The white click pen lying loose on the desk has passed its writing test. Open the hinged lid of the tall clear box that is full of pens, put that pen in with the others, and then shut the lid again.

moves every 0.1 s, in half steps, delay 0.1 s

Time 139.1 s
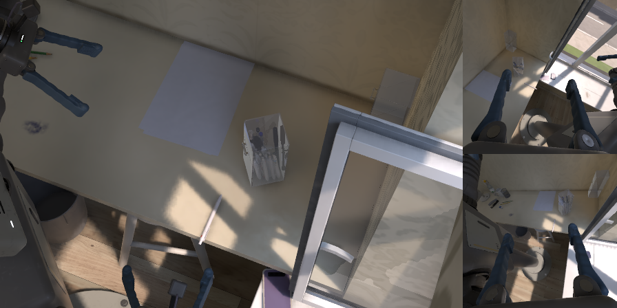C564 R474825349496562579600509499124e498857263 L438806435580558486491488401124e383819509

hold
R503504521493514504500 L519528506499496507500
R507512555482534509500 L547568515500492518500
R510526589471554514500e556384569 L574608524502486526500
R514538611467566518500e567364610 L589630528502484528500
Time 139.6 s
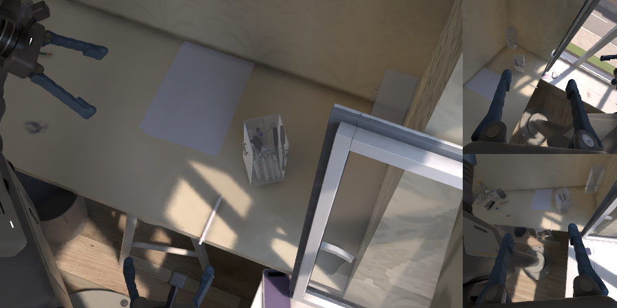C564 R474827356503567574598512485124e502849266 L443813436576564488495487401124e385822510

R515556622465570519500e567374641 L595638527503482525500
R514574629467568518500e556396660 L597640526506482522500
R515594631474558515500 L600640527506482517500
R515612626481546511500 L601640524509484514500
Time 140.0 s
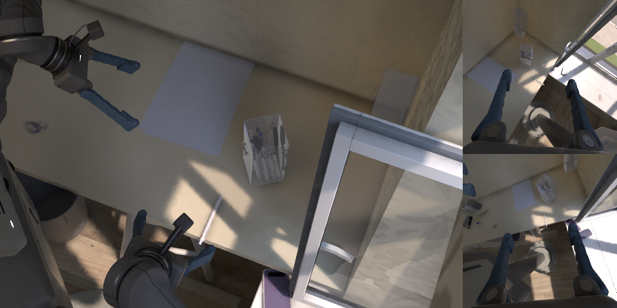C564 R476837375519581555585515449124e512832289 L459834441568574497506490401124e390830510

R516626615490530507500 L600642522511484508500
R518638605498516505500 L597644522511484504500
R521646592507504501500 L595644521511486499500
R523654584515492499500e492644506 L595644521510486497500
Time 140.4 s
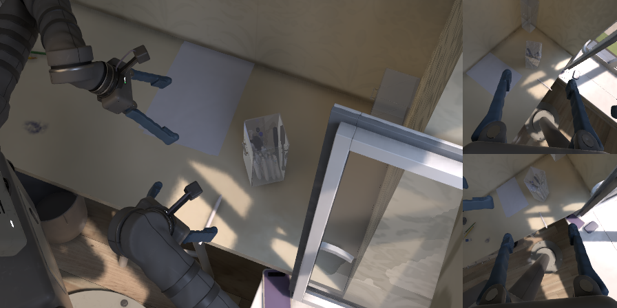C564 R479857392523584549577516438124e514838304 L474856445564576506515495401124e396839509

R526656576522484494500e476668474 L595642521509488496500
R530658570525476492500 L595644521509490496500e526564485
R535658563531470490500 L594644523506492495500e522536489
R542656559533466486500 L594644523506494495500e522490494
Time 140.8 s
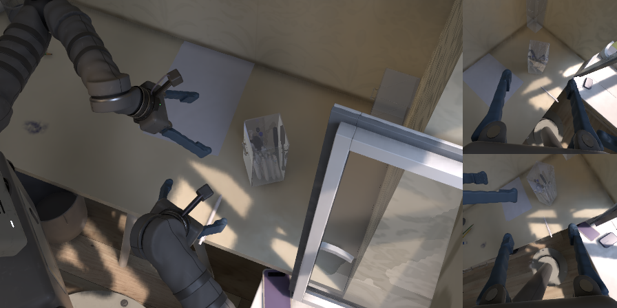C564 R484881404519577561583520448124e510864298 L489879448564575513521499402124e401849507

R550652556537464484500 L593644526e529456495
R555646553538464482500 L591644527502498495500e543434488
R564640553537466480500 L570620526e540438487
R575632554538466477500 L545576518e529458490
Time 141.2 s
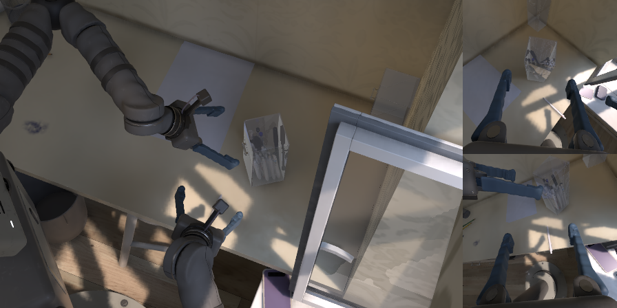C564 R492903413511563577593521470124e496886284 L503901452566574516523501403124e407842505

R591622558536470474500 Le513478496
R605612565535474472500 L507512505
R620596573533484468500e500520540
R634578579528492466500e517510567
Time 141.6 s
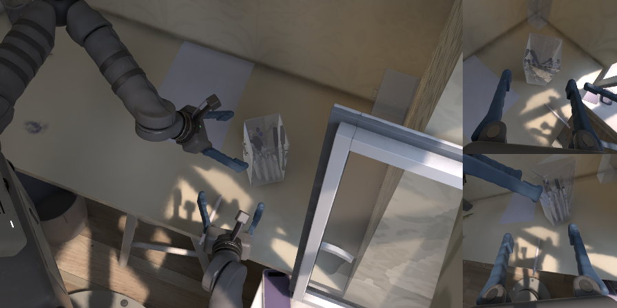C564 R506921424505547588599512488124e491892284 L505905453566573516523500403124e408839505

R617554567522500472500e521502566
R581530543
hold
R517504507502502495500
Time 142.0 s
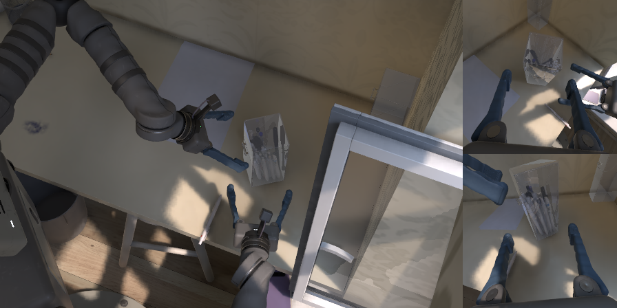C564 R520928432509538592599501490124e494892292 L505905453566573516523500403124e408839505

hold
R503502501
hold
L517520503500502500500
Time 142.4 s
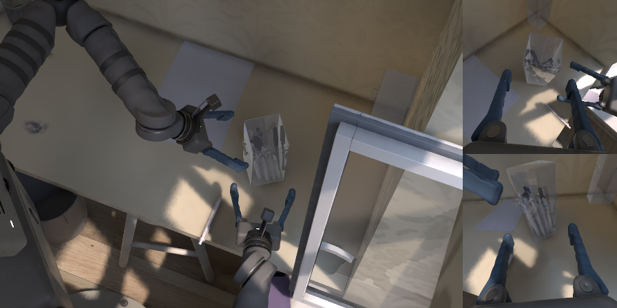C564 R521928433510537592599500489124e494892292 L505905453566573516523500403124e408839505

L545550509500504500500
L565572515500506500500e531538482
L570576517e537540480
L567572514e536538478
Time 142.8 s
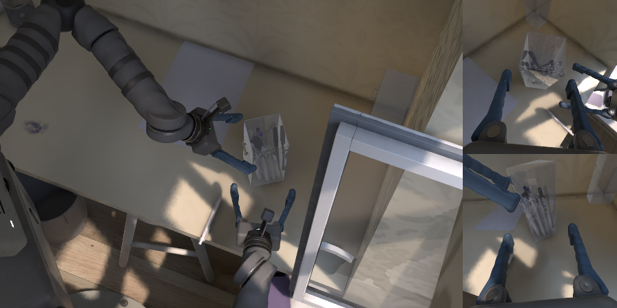C564 R521928433510537592599500489124e494892292 L513914455566573514521500402124e412844503

L562568512e535540476
L549554509
L530536507
hold
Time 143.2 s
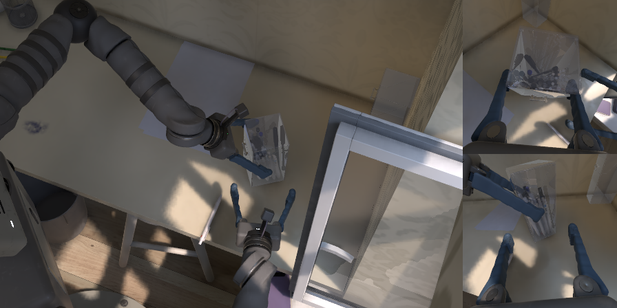C564 R521928433510537592599500489124e494892292 L521923457566573514521500402124e417849499

L505506502500500500460
L502500499500500500460
L500500500500500500460
L500498500500500500461
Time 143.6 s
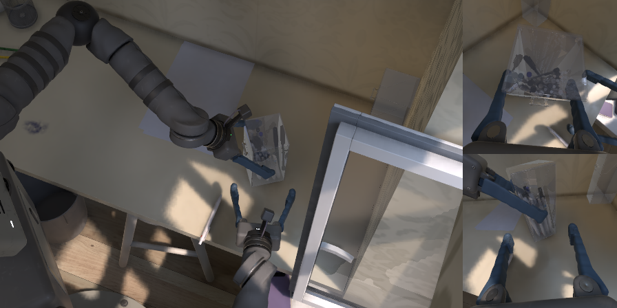C564 R521928433510537592599500489124e494892292 L522924457567573514520500402100e418850499

hold
hold
L500500500
hold
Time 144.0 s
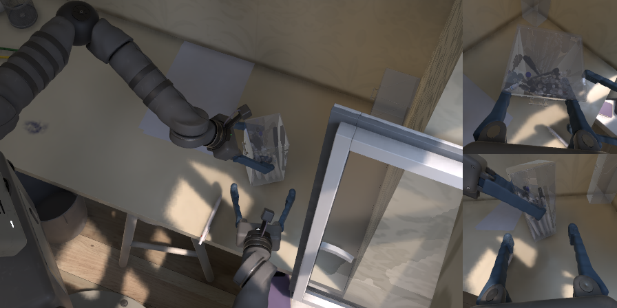C564 R521928433510537592599500489124e494892292 L522924457567573514520500402092e417850499

hold
L500494500
L500490500500502500500
L500490500500510500500
L500490500500520500500
L501492502499526498500
R501502506 L501496502499528498500
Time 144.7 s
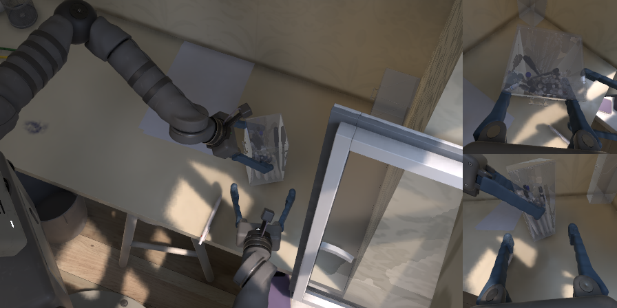C564 R521928433510537592599500489124e494892292 L522923457567574509513500401092e415849500

R506518539 L500500500499522498500
R510532575 L498506501
R513540600 L498506501500506500500
R512536603
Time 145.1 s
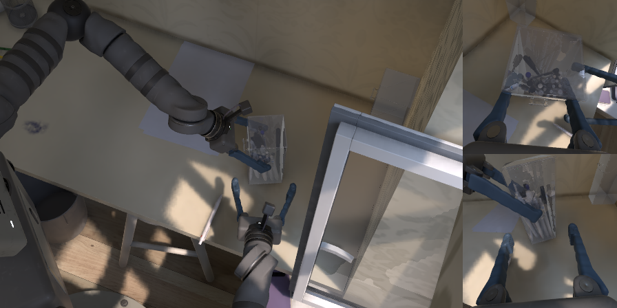C564 R522932441510537592599500489124e495894301 L522924457568573502503500400092e413849502

R514526598
R512520588
R508512563
hold
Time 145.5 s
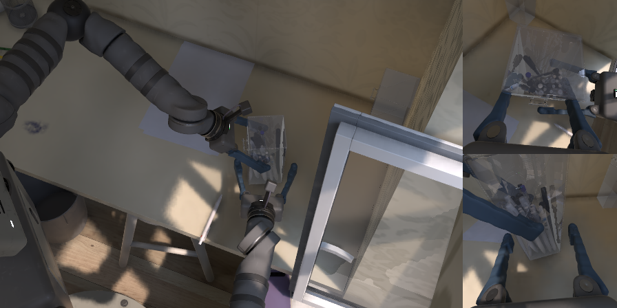C564 R523935456510537592599500489124e495894317 L522924457568573502503500400092e413849502

R503504514
R502500504500502500460
R501500502500500500460
R502500499500500500460
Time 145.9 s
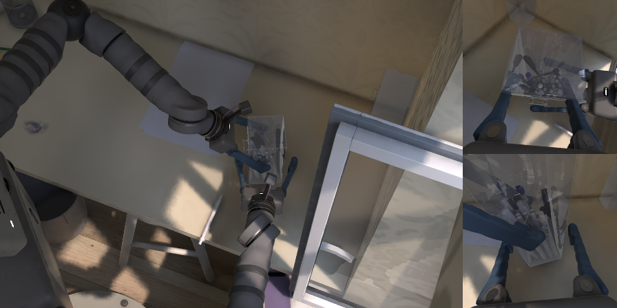C564 R524936457510537592599500489124e494894319 L522924457568573502503500400092e413849502

hold
hold
R500500500
hold
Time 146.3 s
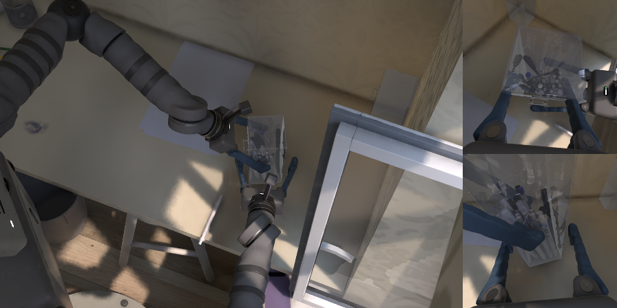C564 R524936457510537592599500489115e495894319 L522924457568573502503500400092e413849502

R500500500500500500462
hold
hold
hold
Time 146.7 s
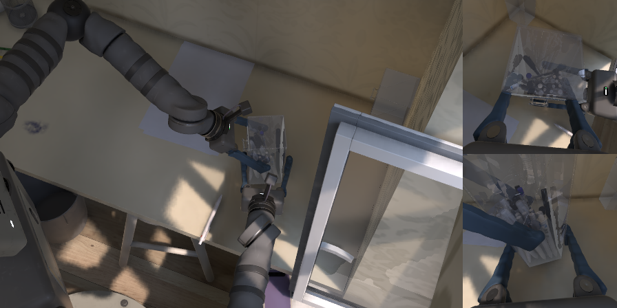C564 R524936457510537592599500489096e495894319 L522924457568573502503500400092e413849502

hold
L496496500501500506500
L488492499500500513500
L480486501500500522500e518452496
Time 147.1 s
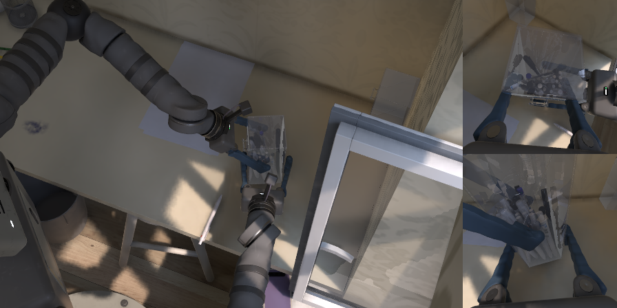C564 R523935457510537592599501489096e495894319 L522923457567574502503500400092e413848502

L473478500501500529500
L471464501501500524500
L476450501501498511500
L478420500499498498500
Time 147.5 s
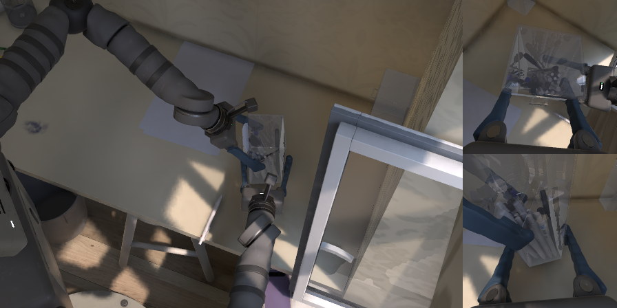C564 R524935458510537592599498490096e495893319 L517920457555583501502500400092e416840501

L487396500499498489500
L503380501498498487500
L519378502500500487500e483450506
L543380501500500482500e499454498
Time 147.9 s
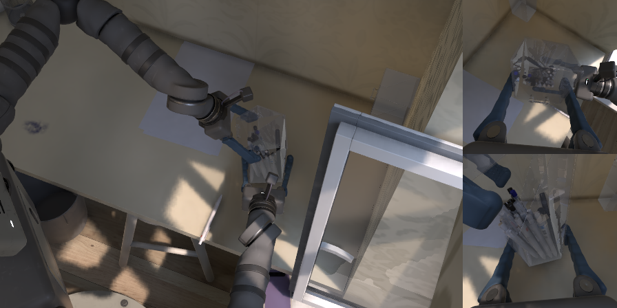C564 R524935457510537592599501489095e495893319 L516905457557582502503500400093e412833503

L563388501500500478500e509464491
L583402502500500473500e519482489
L600414500499500467500e528498484
L612434501500500464500e538514482
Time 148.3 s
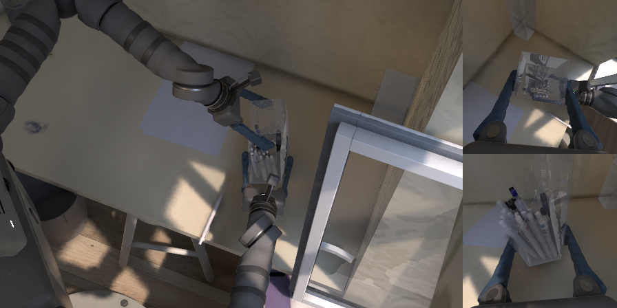C564 R524935457510537592599502489095e495893318 L526890458565576502502500400094e414828501

L620454499499500462500e544530476
L625478501500500460500e549548474
L623498500499498461500e552560470
L602512499499498467500e543562475
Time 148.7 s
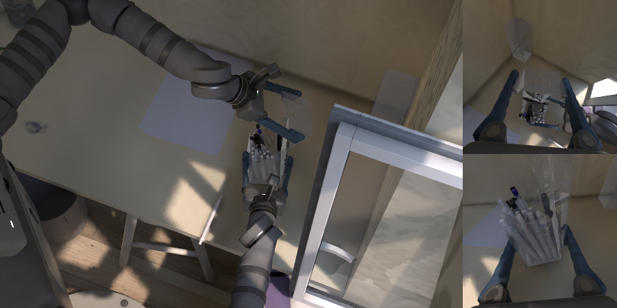C564 R524935457510536593599503488094e495893318 L544884458577564502502501400094e422832497

L574520502498498474500e532558480
L546518502e518544487
Le510530493
hold
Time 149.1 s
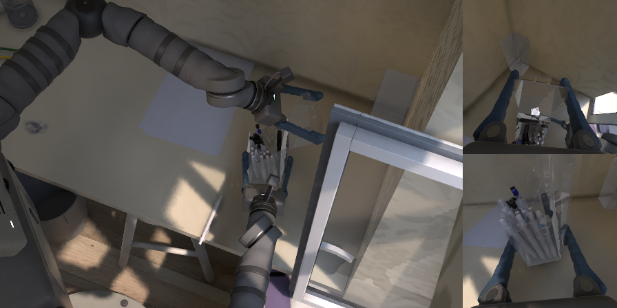C564 R524935457510537593599502489094e495893318 L553886458582557502502500400092e426837495

L507506501
hold
hold
hold
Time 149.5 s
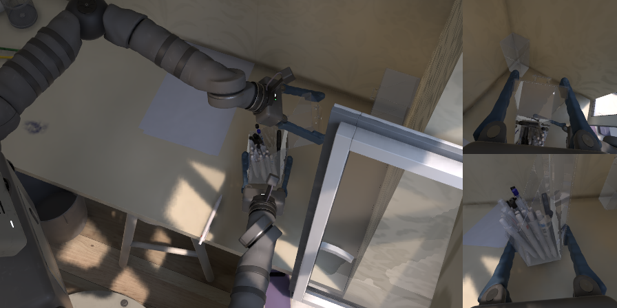C564 R524935457510537593599501489093e495893318 L553886458583556501501500400092e426838495

hold
R496504502498500496527 L504508500498498496528
hold
hold
R501504502
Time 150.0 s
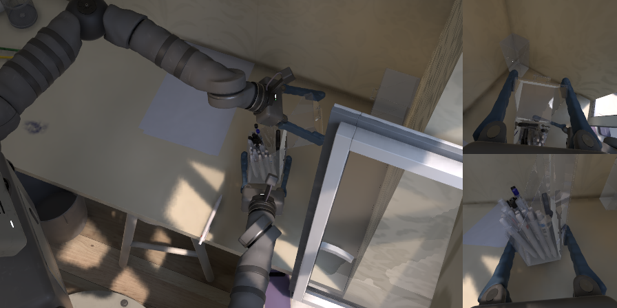C564 R523935457510537593599500489093e495894318 L554887458584555501502500400120e426839495

hold
L500502500500498500500
hold
hold
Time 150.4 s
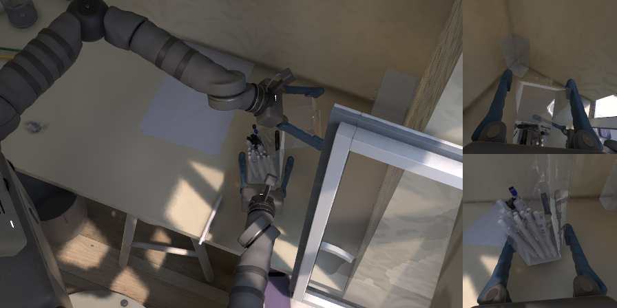C564 R524936457510537592599500489120e495894319 L554887458584555502503500400120e426840495

hold
hold
R499498489 L482486500
R497494466 L445456500
R492488437 L403432507500502500500e423454548
